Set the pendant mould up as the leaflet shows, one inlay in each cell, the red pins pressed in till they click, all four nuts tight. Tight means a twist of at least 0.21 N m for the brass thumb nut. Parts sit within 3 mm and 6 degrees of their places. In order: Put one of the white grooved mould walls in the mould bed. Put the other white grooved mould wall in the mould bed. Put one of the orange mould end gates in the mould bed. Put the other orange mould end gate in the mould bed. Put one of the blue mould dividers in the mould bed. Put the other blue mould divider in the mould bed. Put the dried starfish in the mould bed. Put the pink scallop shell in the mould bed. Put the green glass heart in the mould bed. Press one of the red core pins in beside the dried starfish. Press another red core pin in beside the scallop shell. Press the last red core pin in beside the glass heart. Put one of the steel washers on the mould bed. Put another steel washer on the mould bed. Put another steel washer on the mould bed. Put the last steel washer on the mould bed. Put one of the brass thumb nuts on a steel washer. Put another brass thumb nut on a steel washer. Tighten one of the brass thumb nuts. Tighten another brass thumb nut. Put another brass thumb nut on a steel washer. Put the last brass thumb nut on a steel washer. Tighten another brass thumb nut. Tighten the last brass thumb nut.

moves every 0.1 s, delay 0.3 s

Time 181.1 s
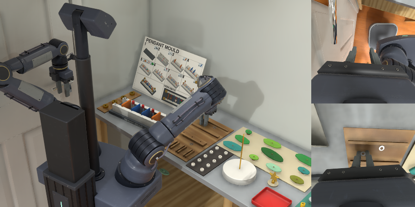C531 R556807708500600500579500439014e554719635 L392757695500600500579500438040e345700632

R497491499
R490482501
R471479507
R453482512
R442485514e482490517
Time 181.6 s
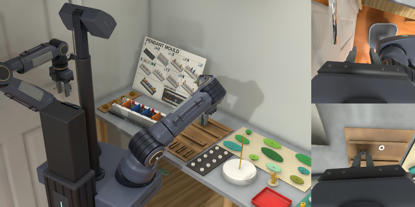C531 R553803709500600500579500438014e553717635 L393757695500600500579500438040e345700632

R440485514e480492518
R439486514e477493520
R439486515e475495522
R439486515
R440487515
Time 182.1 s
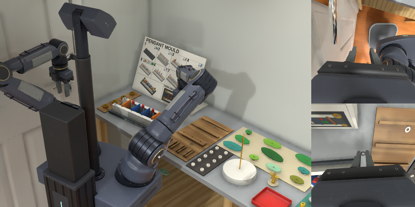C531 R526796716501600500579500439014e542712643 L392757695500600500579500438040e345700632

R439486515
R440486514
R440486515e466504523
R440487514e464507523
R439486515
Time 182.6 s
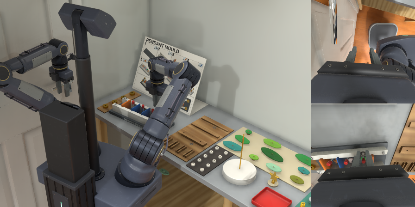C531 R493788724500600500579500439014e525710656 L392757695500600500579500438040e345700632

R440486514
R441487514
R442489513
R455498510
R470508507
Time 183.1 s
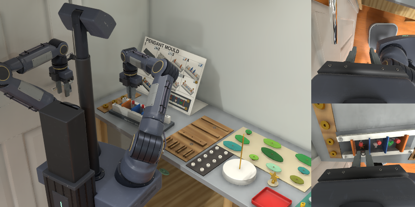C531 R461782732500600500579499439014e502714667 L392757695500600500579500438040e345700632

R487514503
R496513500
R500508499
hold
hold
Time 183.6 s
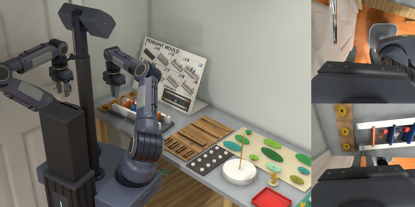C531 R447785736500600500579500439014e490719671 L392757695500600500579500438040e345700632

hold
hold
hold
R501498498
hold
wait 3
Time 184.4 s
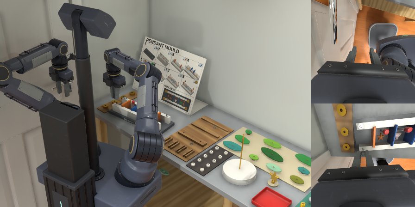C531 R447786736500600500579500439014e490719671 L392757695500600500579500438040e345700632

R501500499
R501502499e503504502
R501504498
R500504498
R500504499
R500505499
R500505499
R500504498
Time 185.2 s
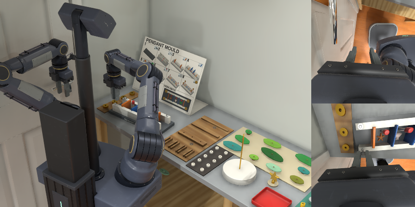C531 R447788736500600500579500439014e491721672 L392757695500600500579500438040e345700632

R500504498
R500505499
R500505499
R500504499
R501502499
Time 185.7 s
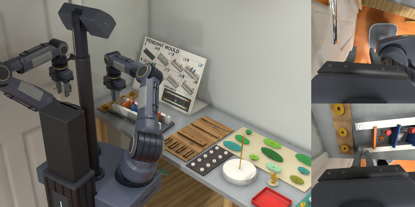C531 R447791736500600500579500439014e491721672 L392757695500600500579500438040e345700632

R501501499
R500500498
R500500498
R500500499
hold
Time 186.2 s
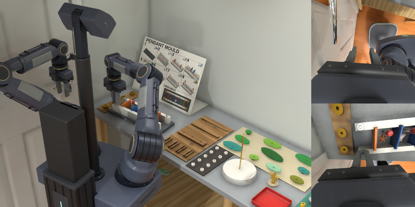C531 R447793736500600500579500439014e492722672 L392757695500600500579500438040e345700632

R500500499
hold
hold
R500501498
R501502498
R501503498
